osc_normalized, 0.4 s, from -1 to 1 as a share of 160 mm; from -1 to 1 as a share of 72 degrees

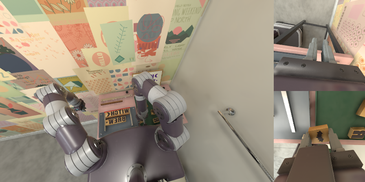R 266 -108 70, 1 -1 -100, 24 -97 1, 49. L 468 407 84, 0 0 -100, 100 0 0, 17. Base. Head -12 54. Camera 13 -13 896, 57 -12 -81, -20 -98 0

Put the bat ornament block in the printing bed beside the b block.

[0.137, 0.281, -0.003, 0.002, 0.001, 0.411, 0.16, 0.001, 0.003, -0.002, 0.000, 0.000, 0.000, 0.64, 0.000, 0.000, 0.000, 0.000, 0.000]
